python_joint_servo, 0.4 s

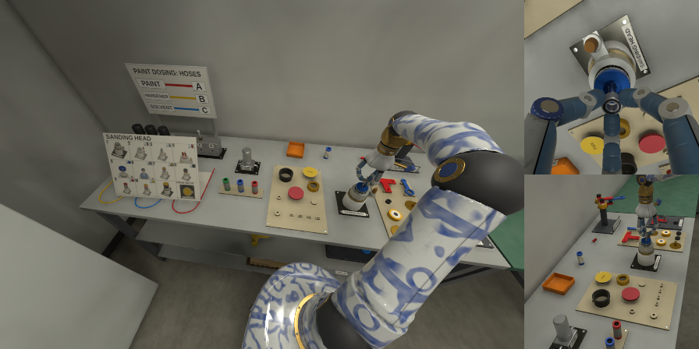R joints 42 33 31 82 -18 70 -131, 538 -184 1035, 0 0 -100, -54 84 0, 17, tips 0 -16 147, 15 8 146, -15 9 146. Torso joints 538. Base. Head 9 47. Camera 19 163 1562, 67 10 -73, 15 -99 0
arm.servo_j([0.729, 0.571, 0.545, 1.435, -0.308, 1.222, -2.292])
arm.gripper.move(0.017)
arm.move_thumb(0.000, -0.016, 0.147)
arm.move_index(0.015, 0.008, 0.146)
arm.move_middle(-0.015, 0.009, 0.146)
torso.move(0.538)
base.move(0.000, 0.000, 0.000)
head.move(0.149, 0.822)

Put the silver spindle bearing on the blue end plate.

arm.servo_j([0.728, 0.575, 0.543, 1.445, -0.311, 1.208, -2.290])
arm.gripper.move(0.002)
arm.move_thumb(0.000, -0.011, 0.145)
arm.move_index(0.009, 0.005, 0.144)
arm.move_middle(-0.008, 0.005, 0.143)
head.move(0.146, 0.820)
